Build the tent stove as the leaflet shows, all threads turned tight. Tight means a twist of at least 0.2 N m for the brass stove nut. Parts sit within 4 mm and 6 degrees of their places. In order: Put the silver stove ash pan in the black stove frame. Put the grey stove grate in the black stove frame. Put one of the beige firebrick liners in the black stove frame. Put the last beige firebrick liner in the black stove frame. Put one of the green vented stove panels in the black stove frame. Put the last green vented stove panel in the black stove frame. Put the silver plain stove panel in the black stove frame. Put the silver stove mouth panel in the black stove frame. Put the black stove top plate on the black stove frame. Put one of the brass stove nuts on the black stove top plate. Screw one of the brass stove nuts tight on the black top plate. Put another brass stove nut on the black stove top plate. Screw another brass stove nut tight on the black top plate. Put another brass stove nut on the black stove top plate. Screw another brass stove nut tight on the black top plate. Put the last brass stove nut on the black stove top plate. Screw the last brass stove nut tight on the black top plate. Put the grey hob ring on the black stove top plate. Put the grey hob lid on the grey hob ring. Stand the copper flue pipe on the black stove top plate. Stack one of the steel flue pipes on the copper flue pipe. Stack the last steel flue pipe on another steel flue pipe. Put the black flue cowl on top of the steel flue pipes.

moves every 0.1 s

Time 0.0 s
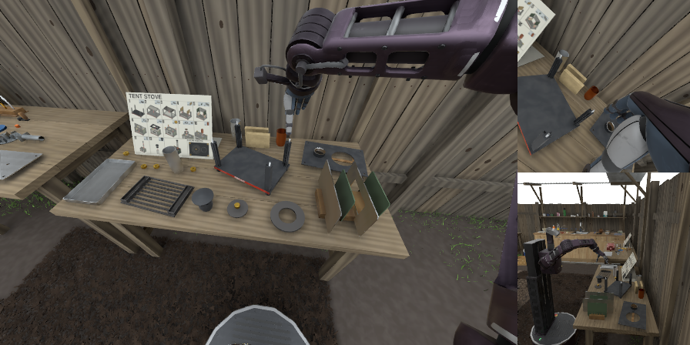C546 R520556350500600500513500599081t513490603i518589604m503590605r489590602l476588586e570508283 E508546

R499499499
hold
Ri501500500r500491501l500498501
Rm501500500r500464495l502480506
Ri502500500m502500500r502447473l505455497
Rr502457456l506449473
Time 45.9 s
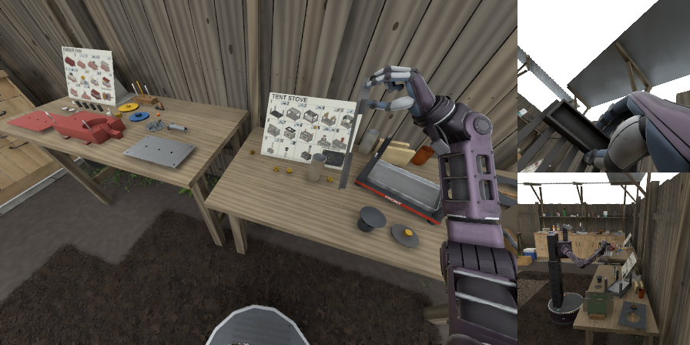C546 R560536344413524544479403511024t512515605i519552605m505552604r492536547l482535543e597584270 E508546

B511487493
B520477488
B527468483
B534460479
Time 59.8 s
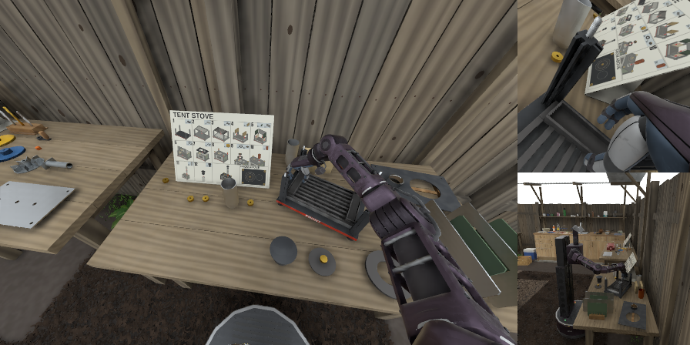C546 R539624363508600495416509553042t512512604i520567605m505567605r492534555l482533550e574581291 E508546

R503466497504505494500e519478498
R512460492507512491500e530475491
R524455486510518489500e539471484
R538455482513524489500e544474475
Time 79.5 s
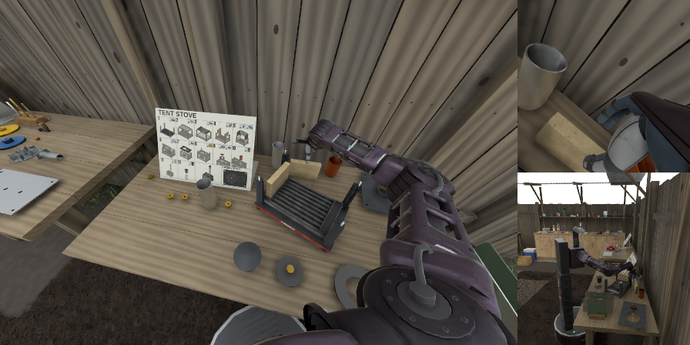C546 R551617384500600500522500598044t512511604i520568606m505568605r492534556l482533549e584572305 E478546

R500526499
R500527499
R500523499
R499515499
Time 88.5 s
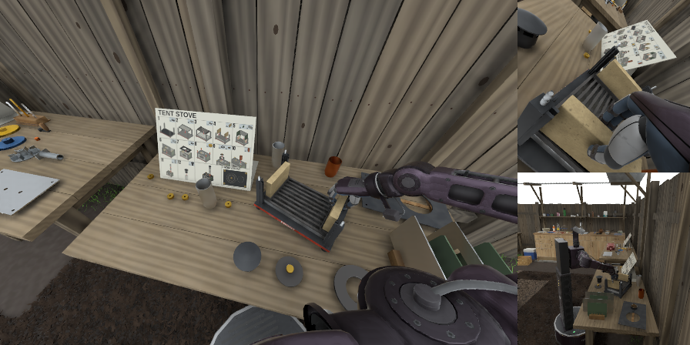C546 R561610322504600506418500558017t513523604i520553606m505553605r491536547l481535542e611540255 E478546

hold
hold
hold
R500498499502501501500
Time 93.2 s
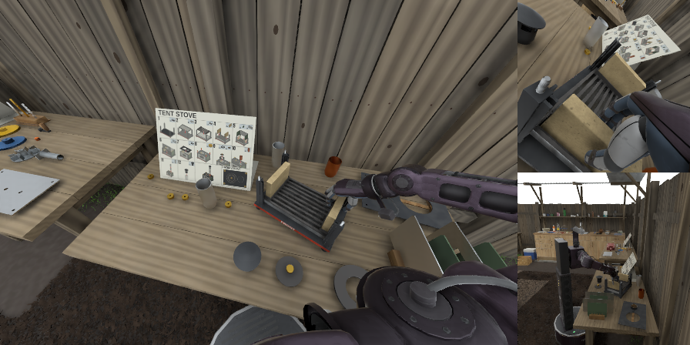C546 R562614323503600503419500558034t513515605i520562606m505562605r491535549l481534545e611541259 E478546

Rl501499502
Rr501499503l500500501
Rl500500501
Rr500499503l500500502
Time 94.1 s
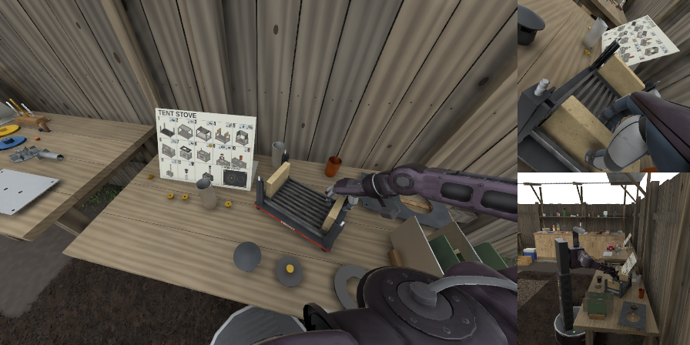C546 R562613323503600503419500558033t513517605i520562606m505562605r492533555l482532550e611541259 E478546

R497474500500498501500m500495500
R495474500500496502500t500506499i500496499m500497499
R488472503501489504500t500501500i500499500m500499500
R478471505501482506500
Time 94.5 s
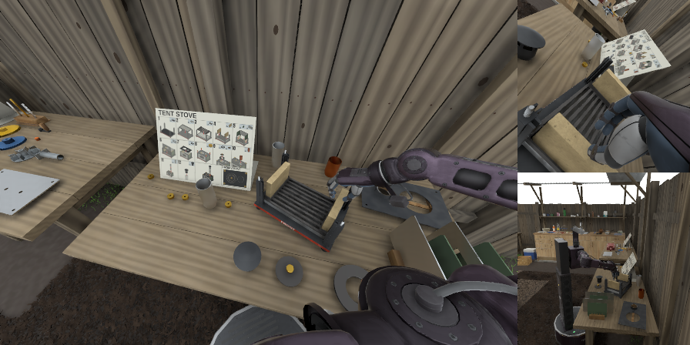C546 R559601324499600504414497550021t513523605i520556606m505557605r492533555l482532550e611540257 E478546

R470472507501476508500i500501500
R468474507501475509500
R471480506501480507500
R478486505500487505500
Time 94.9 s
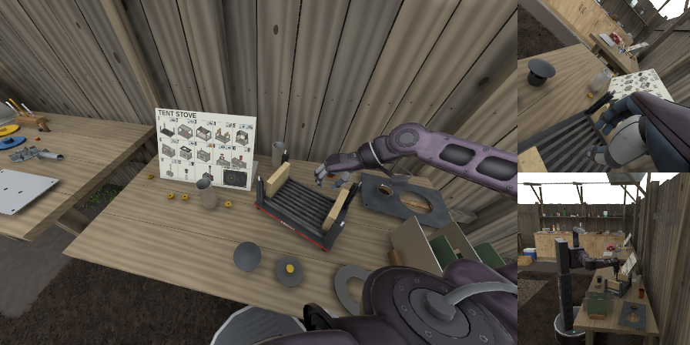C546 R548593326488599504404488525022t513522605i520557605m505557605r492533555l482532550e610546265 E478546

R487493502500493502500
R494496501500497501500
R498499500
hold
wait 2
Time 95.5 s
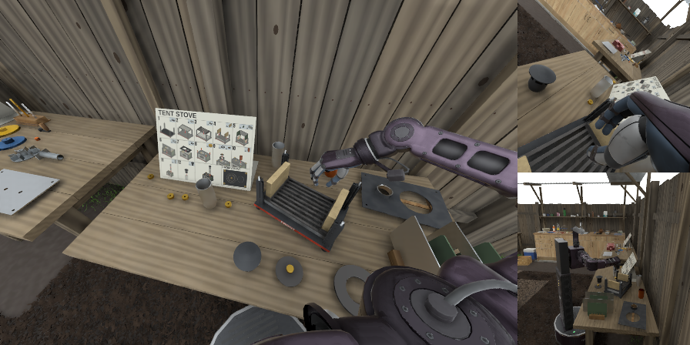C546 R545591327486599503403486519023t513522605i520557605m505557605r492533555l482532550e610547268 E478546

hold
R500501500
hold
hold
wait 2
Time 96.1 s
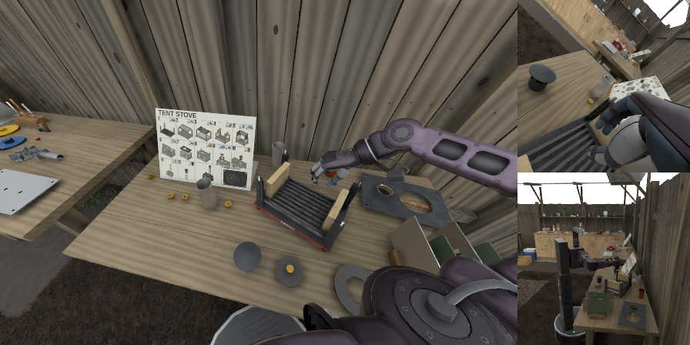C546 R546591327486599503403486519023t513522605i520557605m505557605r492533555l482532550e610547268 E478546

B497497500
B492492500
B485486500
B479480500
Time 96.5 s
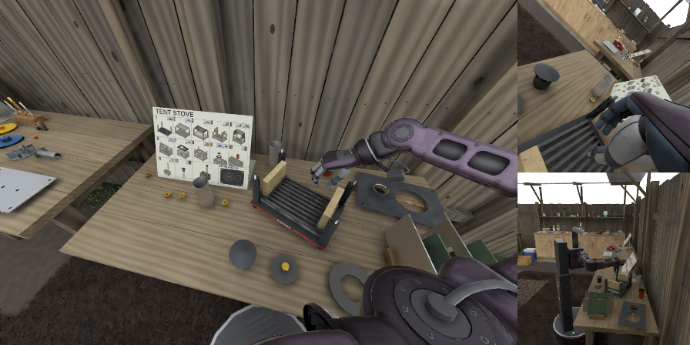C546 R546591327486599503403486519023t513522605i520557605m505557605r492533555l482532550e609547269 E478546

B472475500
R500499498 B467470500
B462465501
B459461501
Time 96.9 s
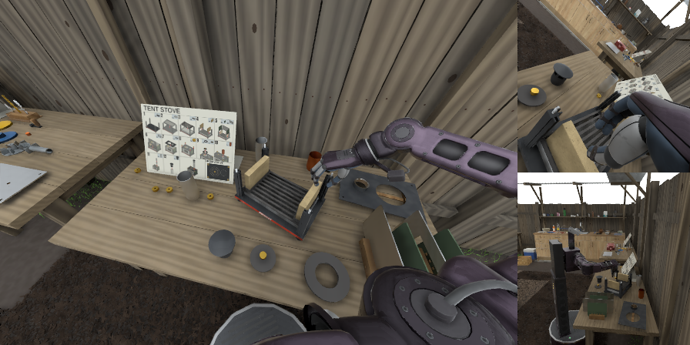C546 R546591327486599503403486519023t513522605i520557605m505557605r492533555l482532550e608547269 E478546

B455457501
B452455500
B449453500
B447450500
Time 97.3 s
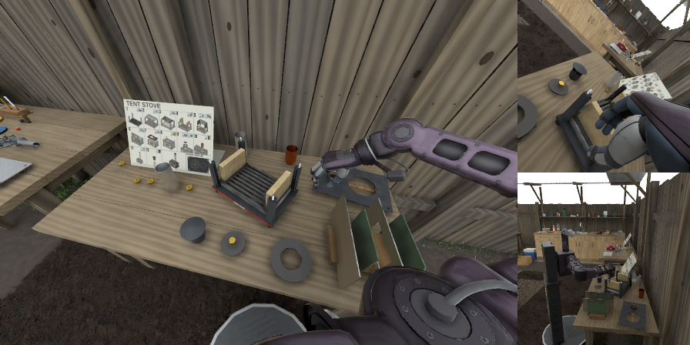C546 R546591327486599503403486519023t513522605i520557605m505557605r492533555l482532550e607547270 E478546

B446449501
B446450501
B447451501
B448452500
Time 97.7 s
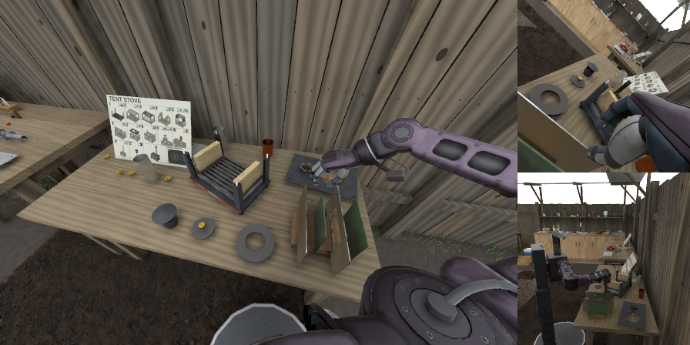C546 R545591327486599503403486519023t513522605i520557605m505557605r492533555l482532550e606547270 E478546

B450453500
B453456500
B457460500
B461464500
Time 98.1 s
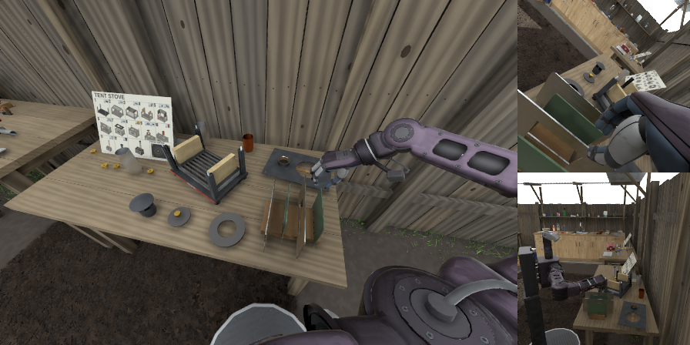C546 R545591327486599503403486519023t513522605i520557605m505557605r492533555l482532550e607547270 E478546

B466468501
B471473501
B477478500
B483484500
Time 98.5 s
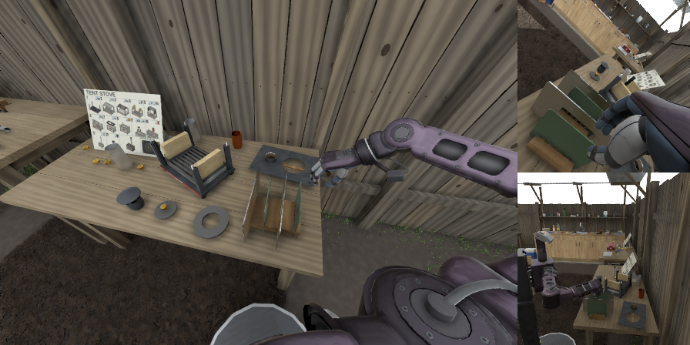C546 R545591327486599503403486519023t513522605i520557605m505557605r492533555l482532550e609547269 E478546

B489490500
hold
hold
hold
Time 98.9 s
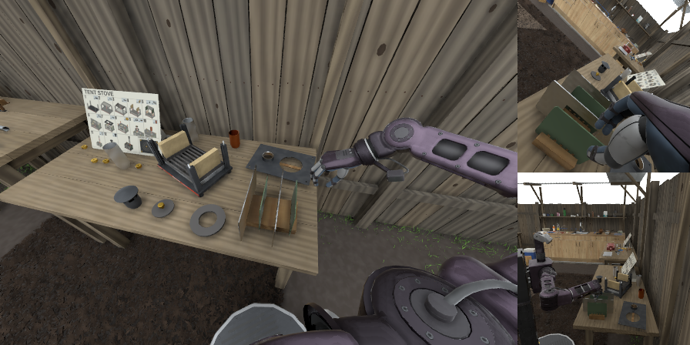C546 R545591327486599503403486519023t513522605i520557605m505557605r492533555l482532550e610547268 E478546

hold
hold
hold
hold
hold
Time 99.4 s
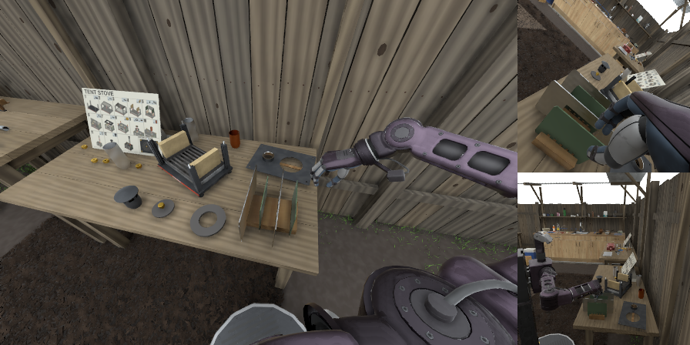C546 R546591327486599503403486519023t513522605i520557605m505557605r492533555l482532550e610547268 E478546

R489506501
R479514503
R469521505500500501500
R465524506
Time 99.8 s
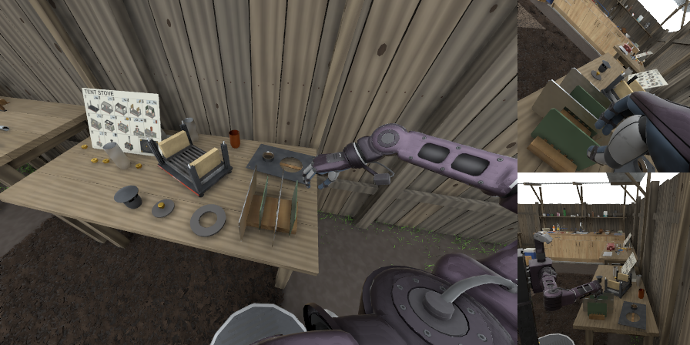C546 R539596328486599503403485519023t513522605i520557605m505557605r492533555l482532550e608549273 E478546

R470520505
R479513503
R489506501
hold
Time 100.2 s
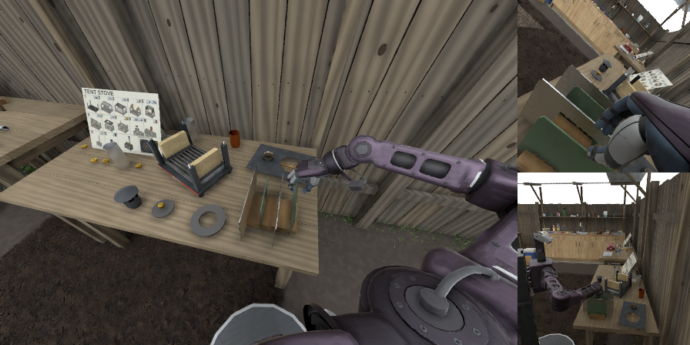C546 R530602330485599503403485519023t513522605i520557605m505557605r492533555l482532550e606552280 E478546

hold
R499500499
hold
R499504499
R499512500
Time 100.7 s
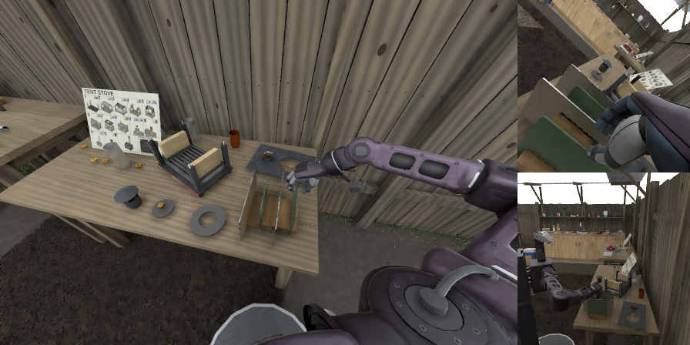C546 R530603329485599503403485519023t513522605i520557605m505557605r492533555l482532550e606553280 E478546

R499519500
R500522500500499501500
R500520500
R499516499
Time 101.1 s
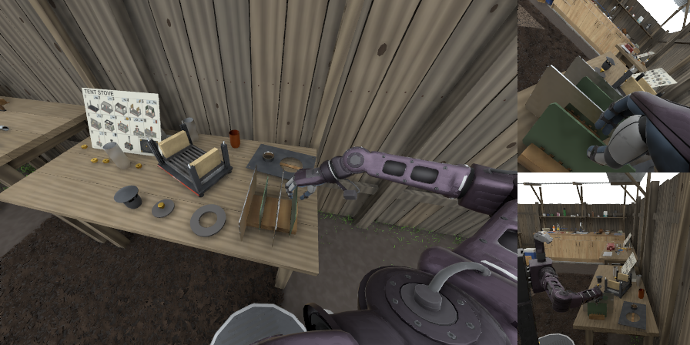C546 R530611330484599503403484518023t513522605i520557605m505557605r492533555l482532550e605554281 E478546

R499510499
hold
hold
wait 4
R498499500
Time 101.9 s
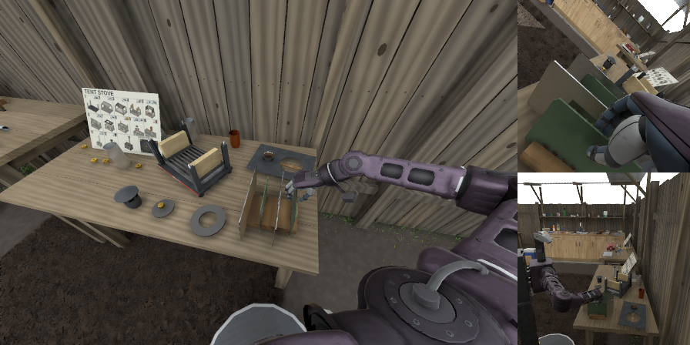C546 R530613329484599503403484518023t513522605i520557605m505557605r492533555l482532550e605555281 E478546

hold
hold
hold
Rt500506500i500495500m500495500
hold
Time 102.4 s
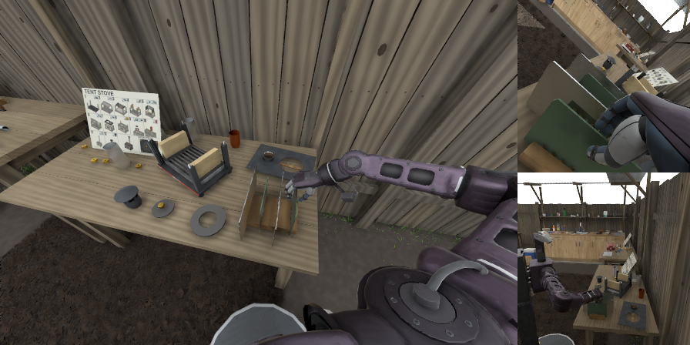C546 R530613330484599503403484518020t513523605i520556605m505556606r492533555l482532550e605555282 E478546

Rt500506500i500495500m500494500
Rt500506500i500494500m500494500
Rt500506500i500495500m500494500
Rt500506500i500494500m500494500
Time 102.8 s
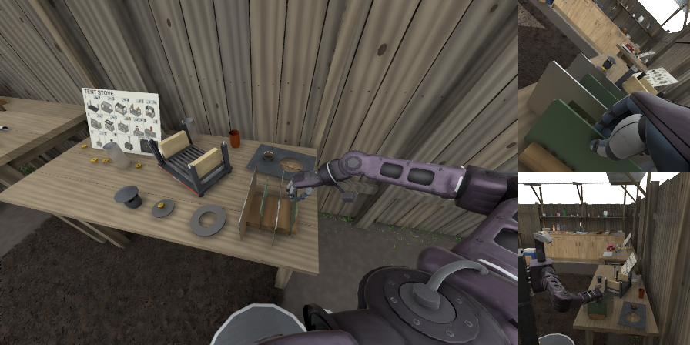C546 R530613330484599503403484518005t513531605i520549606m505548606r492533555l482532550e605555282 E478546

Rt500506500i500494500m500494500
Rt500503499m500498499
Rt502518492i498492496m499492495r500501499l500500499
Rt505533480i496485491m499486490r500500498l500500498
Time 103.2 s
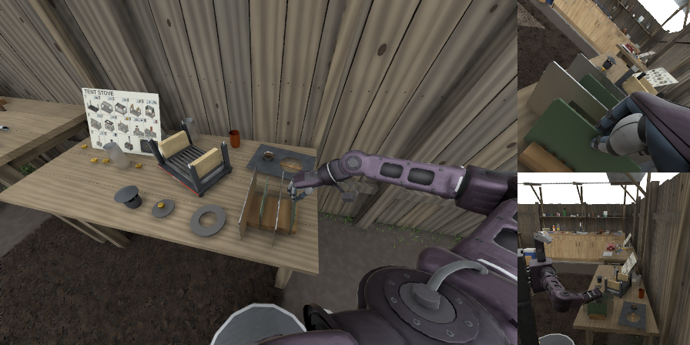C546 R530613330484599503403484518000t513533605i520545606m505545605r492534555l482532550e605555282 E478546

Rt507541470i495480487m498481486r500500497
Rt507539472i495480488l501500498
Rt507538473i495479488m499480486r500500498l501501498
Rr500500498
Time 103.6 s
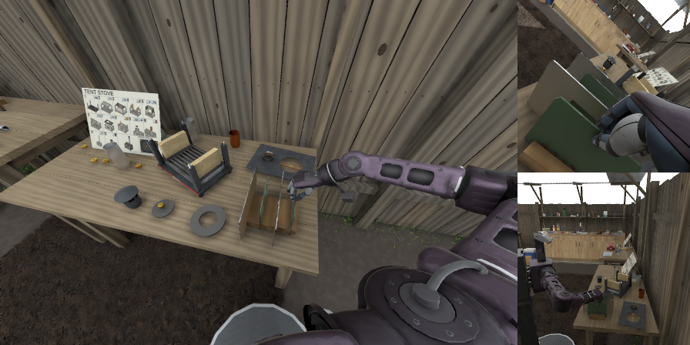C546 R530613329484599503403484518000t513536604i519545605m505545605r492534551l483533546e605555282 E478546

Rm498480487r500500498l500500498
hold
R500494499r500500498l500500498
R500486499
R500477499
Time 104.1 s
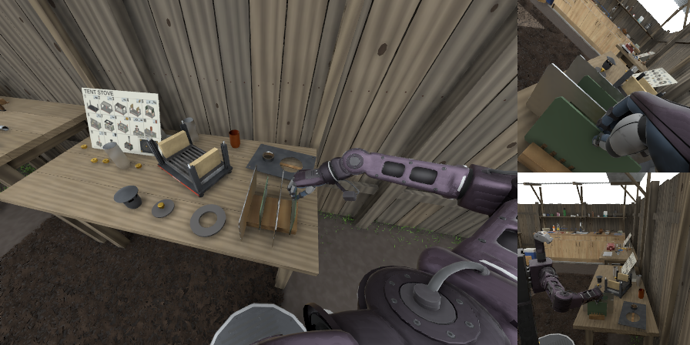C546 R530611329484599503403484518000t513536604i519545605m505545605r492533549l482533544e605554281 E478546

R499473499500501500500r500501499l500501499
R499467499
R499461500500502499500
R499451500500503499500
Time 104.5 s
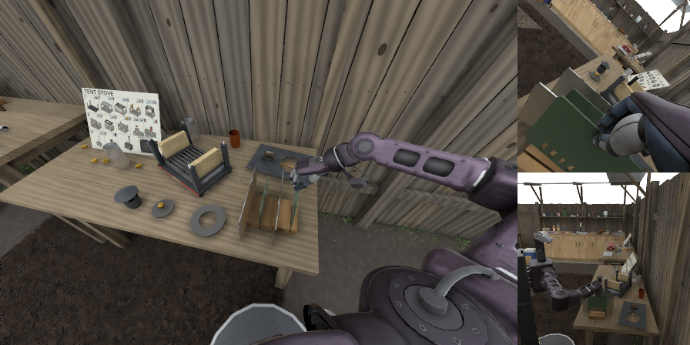C546 R530597329485599503403485520000t513536604i519545605m505545605r492534548l482534543e606552279 E478546

R497442500500505500500t506537474r500501499l500501499
R491436503500506500500
R483437508500507500500
R472444515500507500500
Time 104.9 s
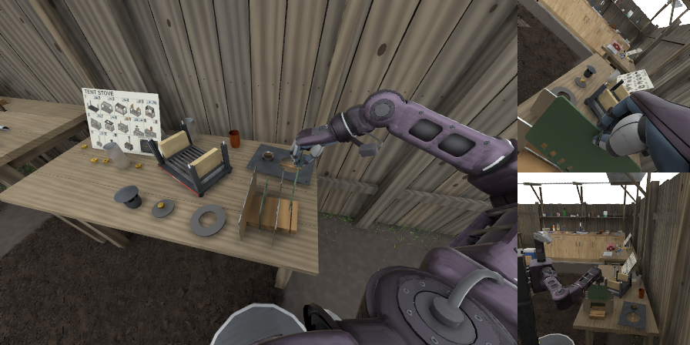C546 R526574332485599504405485528000t513536604i519545605m505545605r492535547l482535543e604551282 E478546

R460455522500508500500r499501499
R450468527500508500500
R444482531500509500500
R441493532500509499500
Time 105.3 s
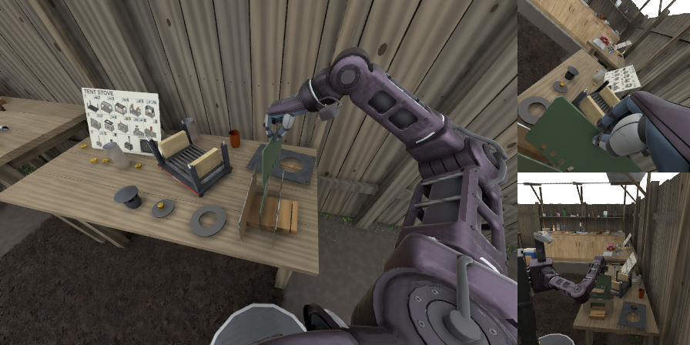C546 R508563342486599505409485539000t513536604i519545605m505545605r491536547l482535543e590554302 E478546

R441501531500509499500e452494539
R441504531501508500500e451492533
R442505531501508500500e450494528
R441506532501508500500
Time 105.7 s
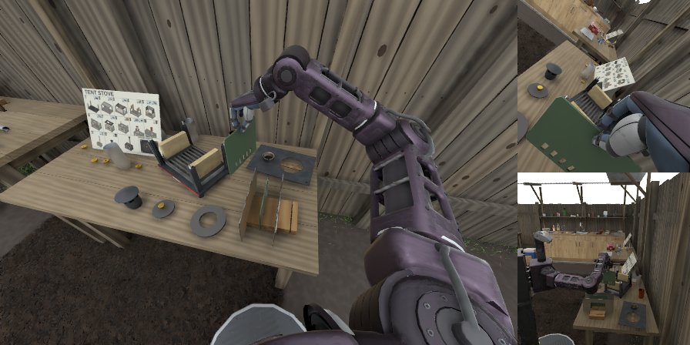C546 R488565353488599506413486547000t513536604i519545605m505545605r491536547l482535543e570553317 E478546

R440506532501508500500
R441507532501507500500
R442508531501507500500
R449510527501505500500
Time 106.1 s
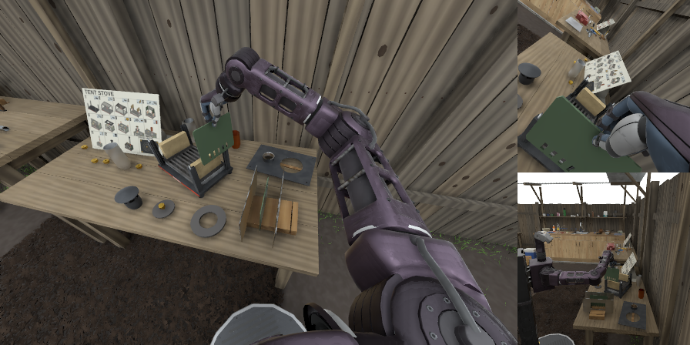C546 R463568368489599507419487557000t513536604i519545605m505545605r491536547l482535543e546552323 E478546

R458512522501504500500
R470513516
R482513510501502500500
R491510505
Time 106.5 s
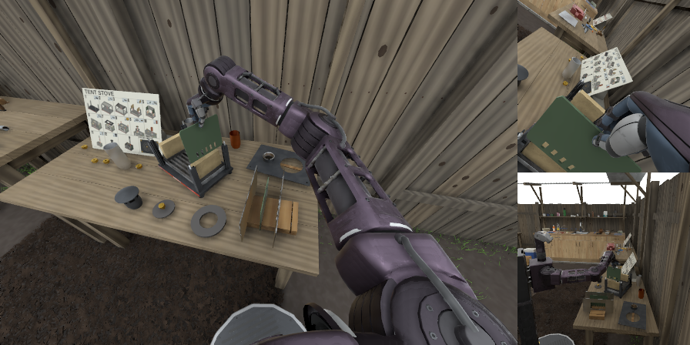C546 R453573373489599507420487559000t513536604i519545605m505545605r491536547l482535543e531552324 E478546

hold
hold
hold
R500498499501500500500
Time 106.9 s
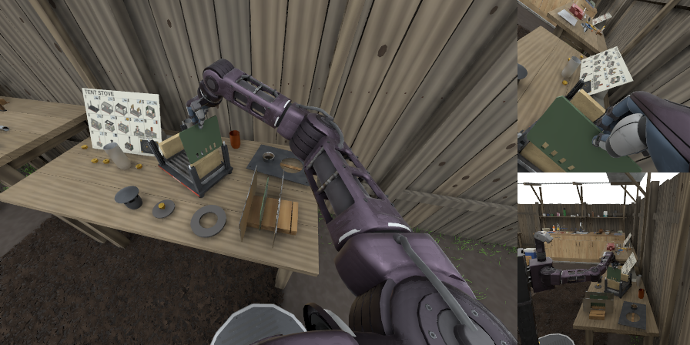C546 R452574374489599508420487559000t513536604i519545605m505545605r491536547l482535543e530553324 E478546

hold
R501499498501499500500
R502499497501497500500
R502500497501496500500
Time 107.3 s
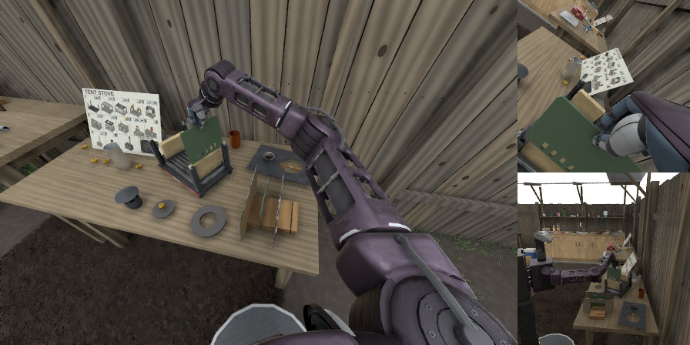C546 R453574374489599509419486557000t513536604i519545605m505545605r491536547l482535543e531553324 E478546

R500501497
R499502498t505537474
R499502498
R500502498
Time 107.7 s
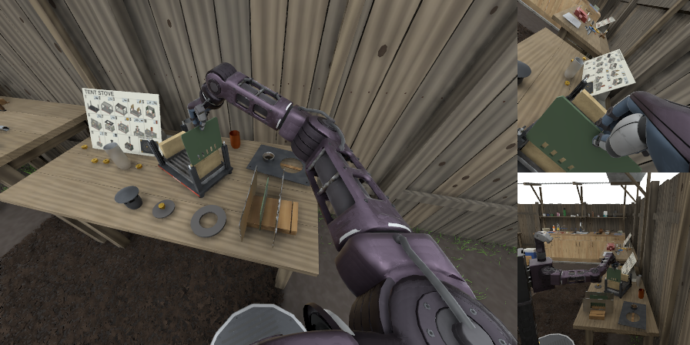C546 R453576374489599509418486556000t513536604i519545605m505545605r491536547l482535543e532554324 E478546

R500502498
R500502498
R499502498
R499502498
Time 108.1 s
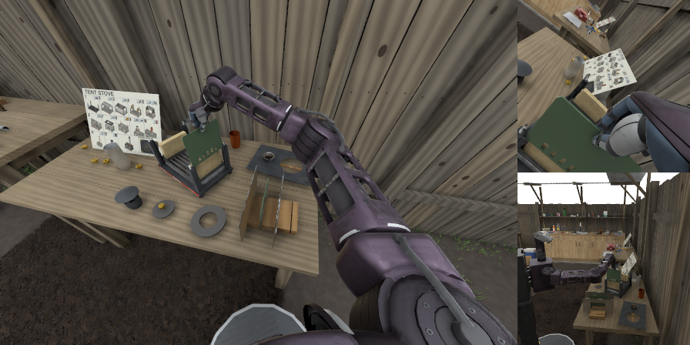C546 R453578374489599509418486556000t513536604i519545605m505545605r491536547l482535543e532555324 E478546

R500502499e502499500
R500502499e502499500
R500501499e501499500
R500500498
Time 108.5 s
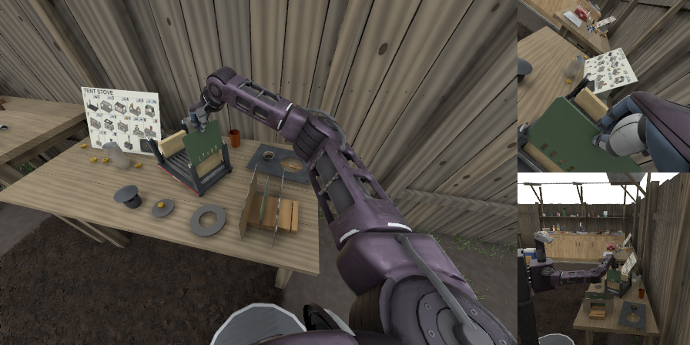C546 R453578374489599509418486556000t513536604i519545605m505545605r491536547l482535543e532554324 E478546

hold
hold
hold
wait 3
R500497497
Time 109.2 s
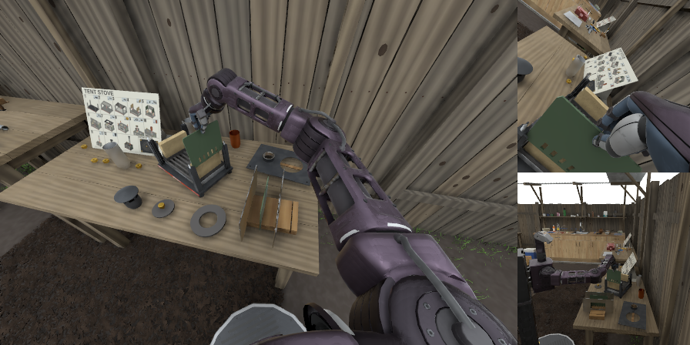C546 R453579374489599509418486556000t513536604i519545605m505545605r491536547l482535543e533555324 E478546

hold
hold
hold
R499506498
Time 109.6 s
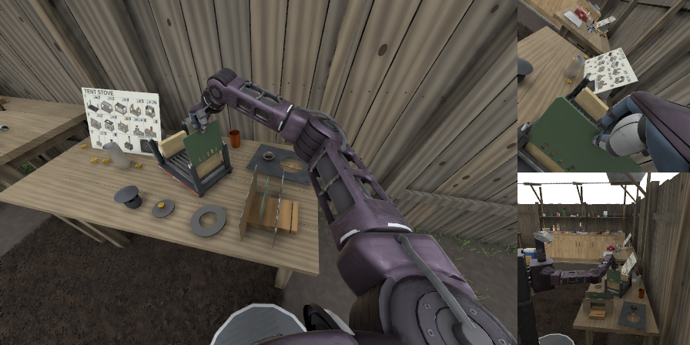C546 R453579373489599509418486556000t513536604i519545605m505545605r491536547l482535543e533555324 E478546

R499516498
R500528498
R500535498
R500540498
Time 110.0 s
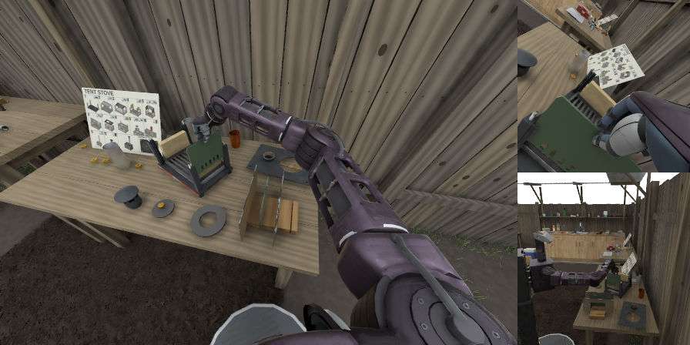C546 R453590373489599509418486556000t513536604i519545605m505545605r491536547l482535543e534560324 E478546

R500541498t505536475m498480486
R500537498
R500532498
R500523498
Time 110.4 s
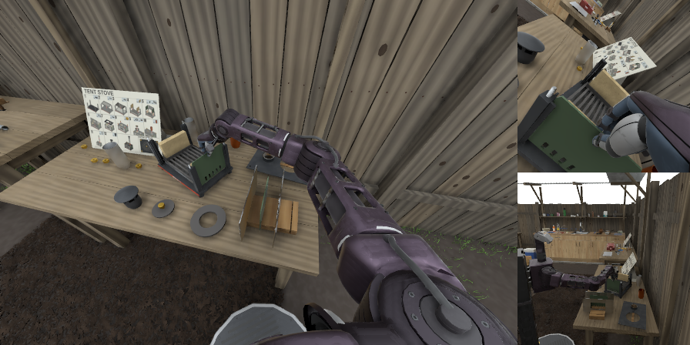C546 R453605373489599509418486556000t513536604i519545605m505545605r491536547l482535543e534569322 E478546

R499514498
R499505499
hold
hold
R500498498
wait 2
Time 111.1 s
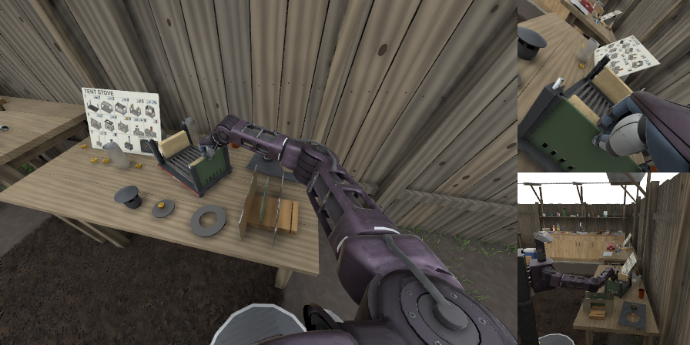C546 R453608373489599509418486556000t513536604i519545605m505545605r491536547l482535543e534571322 E478546

R500499499t501521490i498489495m499489494
Rt501500500i500499500m500499500
Rt500498500i500502500m500502500
Rt500497500i500504500m500504500
R499500499500500499500t500494500i500506500m500506500r500500501l500500501
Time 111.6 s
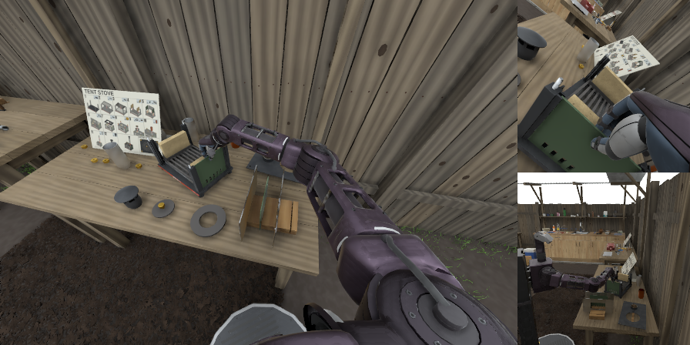C546 R453608373489599509418486556003t513532604i519549605m506548605r491536547l482535543e534571322 E478546

Rt500493500i500506500m500505500r500498505l501497503
Rt500495500i500502500m500503500r500499504l500499504
Rt500498500r501498504l501498503
Rr500500504l500500504
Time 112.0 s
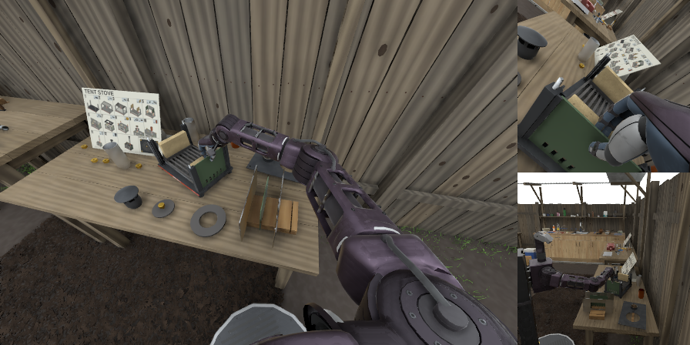C546 R453608373489599509418486556013t513527604i519552605m506552605r492534552l482533547e534571322 E478546

Rr500500504
Ri501500500
Rl501500501
hold
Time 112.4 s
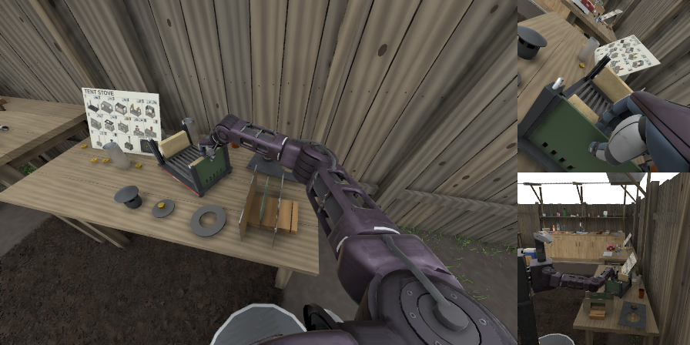C546 R453608373489599509418486556013t513527604i520552605m506552605r492534555l482533549e534571322 E478546

R500498498t500495500i500505500m500505500
R500490498
R501480498e503488503
R506476494501498500500e512486503
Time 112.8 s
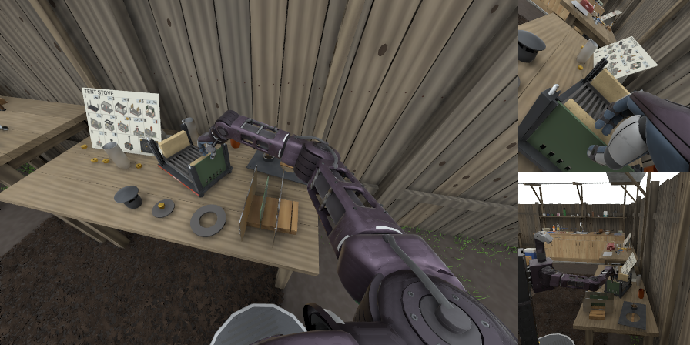C546 R453603373489599509418486556022t513522604i520556605m506557605r492534555l482533550e534569323 E478546

R515478487501497500500
R530483476500494500500
R542488468499492501500
R550493462499489501500
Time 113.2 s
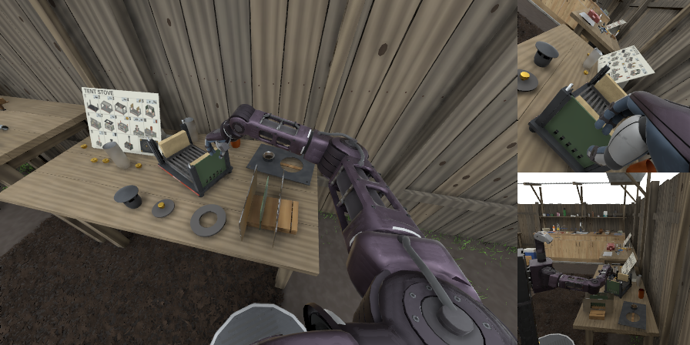C546 R466597364488599508414485549022t513522604i520557605m506557605r492534555l482533550e548566322 E478546

R552496460500487501500
R553499458500486500500
R554501458499486500500
R553502459499486500500
